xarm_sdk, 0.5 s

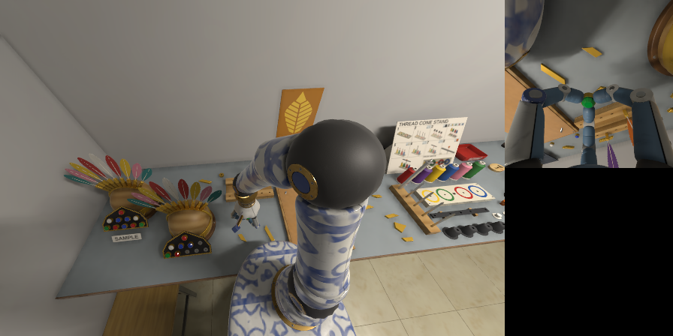R 326 127 963, 6 -2 -100, 85 52 4, 16, tips 0 -17 131, 14 8 131, -13 8 131. Base. Camera 18 143 1609, 67 -7 -74, -11 -99 0
arm.set_servo_cartesian([325.6, 127.1, 963.4, 177.7, 2.4, 121.2])
arm.set_gripper_position(96)
arm.move_thumb(0.0, -17.0, 131.2)
arm.move_index(13.8, 7.7, 131.2)
arm.move_middle(-13.0, 7.7, 131.4)
base.move(0.0, 0.0, 0.0)

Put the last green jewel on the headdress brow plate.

arm.set_servo_cartesian([307.0, 202.7, 986.4, 167.5, 14.7, 128.6])
arm.set_gripper_position(6)
arm.move_thumb(0.0, -12.5, 128.4)
arm.move_index(6.4, 4.2, 126.4)
arm.move_middle(-5.7, 3.4, 126.5)
base.move(0.1, 0.0, 0.0)
